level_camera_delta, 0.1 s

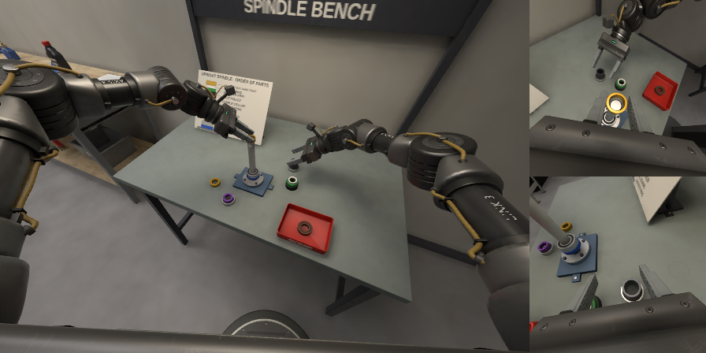R 119 539 603, -72 64 26, 34 0 94, 74. L -50 383 535, 76 64 4, 4 0 -100, 35. Camera 626, 0 74 67, 100 0 0

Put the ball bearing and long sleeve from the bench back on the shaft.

R516501512500504500500 L500500500500500500489
